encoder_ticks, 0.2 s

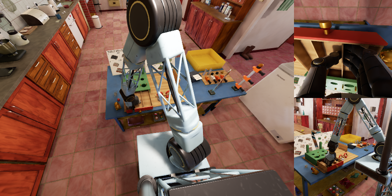R joints -23 33 14 133 -81 22 21, 511 241 63, 29 -10 -95, -1 99 -11, 0, tips 0 -12 176, 30 10 178, 0 10 178, -30 10 177. Torso joints 560. Base. Camera 11 194 861, 57 -8 -82, -14 -99 0
1785,2421,2213,3566,1130,2302,2285,0,0,-12,176,30,10,178,0,10,178,-30,10,177,560,0,0,2048

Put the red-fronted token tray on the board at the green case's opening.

1811,2432,2217,3536,1160,2300,2220,0,0,10,165,30,0,174,0,0,174,-30,1,173,560,0,0,2048
